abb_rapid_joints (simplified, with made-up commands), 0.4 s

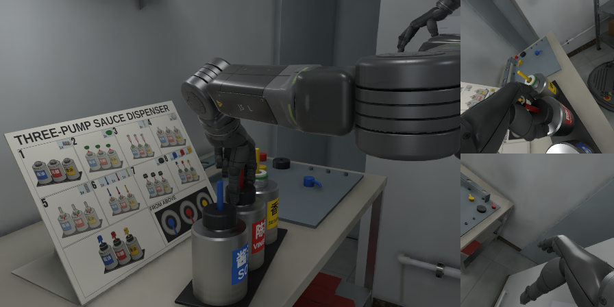R joints -55 145 54 47 138 -66 -31, 629 -316 370, 0 0 -100, 83 56 0, 96, tips 15 -12 123, 21 106 124, 4 106 125, -13 107 122, -28 104 102. L joints 93 128 -96 114 119 -67 -61, 186 511 147, 0 0 -100, -78 63 0, 52, tips 15 -13 125, 24 -81 126, 7 -81 125, -10 -40 66, -21 -39 60. Torso joints 328. Base. Camera -483 796 421, 89 -36 -27, -37 -93 0
T_ROB_R: MoveAbsJ [-55.2,144.8,54.3,47.3,137.8,-65.6,-31.3], v10, fine, tool0;
T_ROB_R: g_MoveTo 96.0;
T_ROB_R: Set_thumb [14.9,-12.1,123.1];
T_ROB_R: Set_index [21.1,105.7,124.2];
T_ROB_R: Set_middle [3.9,106.3,125.3];
T_ROB_R: Set_ring [-12.5,106.7,121.6];
T_ROB_R: Set_little [-28.2,104.4,102.2];
T_ROB_L: MoveAbsJ [93.5,128.4,-95.5,113.7,118.9,-66.8,-61.1], v10, fine, tool0;
T_ROB_L: g_MoveTo 52.4;
T_ROB_L: Set_thumb [15.3,-13.5,124.6];
T_ROB_L: Set_index [23.7,-80.9,125.6];
T_ROB_L: Set_middle [6.6,-80.9,125.1];
T_ROB_L: Set_ring [-9.5,-39.7,66.3];
T_ROB_L: Set_little [-21.3,-39.1,60.0];
Set_torso [327.7];
Set_base [0.0,0.0,0.0];

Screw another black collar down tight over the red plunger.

T_ROB_R: MoveAbsJ [-55.6,144.6,54.2,47.7,137.7,-65.1,-31.3], v10, fine, tool0;
T_ROB_R: Set_thumb [14.9,-12.0,123.1];
T_ROB_L: MoveAbsJ [97.1,120.5,-98.1,105.9,122.4,-81.7,-81.6], v80, fine, tool0;
T_ROB_L: g_MoveTo 34.5;
T_ROB_L: Set_thumb [15.5,-27.3,122.6];
T_ROB_L: Set_index [22.7,-73.4,124.6];
T_ROB_L: Set_middle [6.0,-73.3,124.2];
T_ROB_L: Set_ring [-9.5,-39.7,63.3];
T_ROB_L: Set_little [-20.3,-39.1,56.9];
Set_torso [331.5];
Set_base [0.0,-0.1,0.0];
